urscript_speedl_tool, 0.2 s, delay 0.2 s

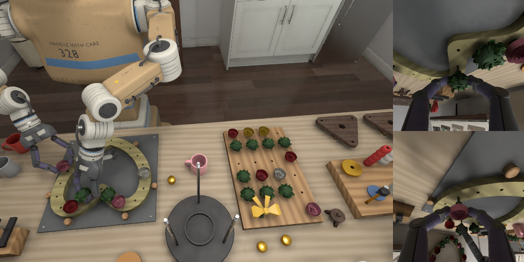R -449 588 321, 36 83 -43, 76 0 65, 30, tips 0 -22 145, 0 24 146. L -342 587 222, -36 83 -43, 77 0 -64, 30, tips 0 23 145, 0 -23 146. Base. Camera 655, -1 79 62, 100 1 0

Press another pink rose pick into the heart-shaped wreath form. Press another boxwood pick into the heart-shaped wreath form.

speedl(in_tool([0.000, 0.000, 0.000, 0.00, 0.00, 0.00]), a=5) # right
rq_move(225) # right
set_thumb([0.000, 0.000, 0.000]) # right
set_index([0.000, 0.000, 0.000]) # right
speedl(in_tool([0.003, 0.000, 0.001, 0.00, 0.00, 0.00]), a=5) # left
rq_move(225) # left
set_thumb([0.000, 0.000, 0.000]) # left
set_index([0.000, 0.000, 0.000]) # left
set_base([0.000, 0.000, 0.00])
